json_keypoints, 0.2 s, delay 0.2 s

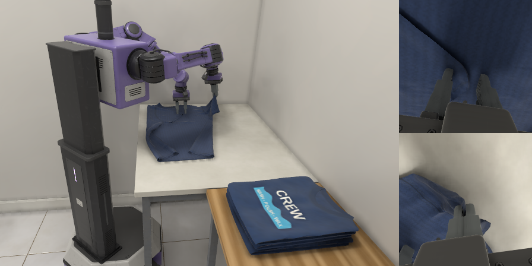R 653 -172 127, 15 -14 -98, 24 -96 18, 4. L 501 -42 27, 3 -3 -100, 71 -71 5, 36. Base. Camera -703 -1012 638, 74 51 -44, 59 -81 6
{"right": {"points": [635.2, -154.8, 244.2, 650.1, -160.8, 124.7, 655.6, -183.3, 128.8]}, "left": {"points": [497.4, -38.3, 146.8, 520.9, -61.8, 28.2, 481.5, -22.5, 25.7]}, "base": [0.0, 0.0, 0.000]}

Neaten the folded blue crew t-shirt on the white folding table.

{"right": {"points": [635.1, -155.0, 244.3, 650.3, -162.0, 124.9, 655.3, -182.3, 128.7]}, "left": {"points": [507.9, -49.8, 144.6, 541.7, -83.3, 30.4, 499.9, -41.6, 21.4]}}
